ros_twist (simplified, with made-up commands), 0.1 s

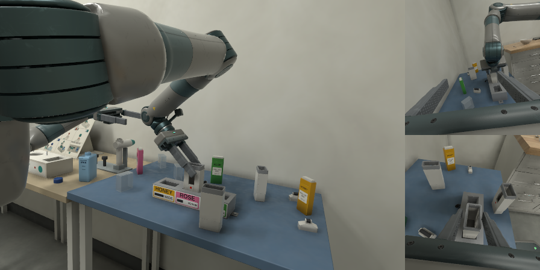R 596 -198 899, -5 -74 -67, -100 8 0, 51. L 703 148 1039, 3 -100 -8, -99 -2 -10, 128. Base. Camera -88 -473 1130, 92 35 -14, 37 -93 7

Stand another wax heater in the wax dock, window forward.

right_twist: {linear: {x: 0.006, y: 0.080, z: 0.122}, angular: {x: 0.00, y: 0.00, z: 0.00}}
right_gripper: {position: 0.057}
left_twist: {linear: {x: 0.000, y: 0.000, z: 0.000}, angular: {x: 0.00, y: 0.00, z: 0.00}}
left_gripper: {position: 0.128}
cmd_vel: {linear: {x: 0.000, y: 0.000}, angular: {z: 0.00}}
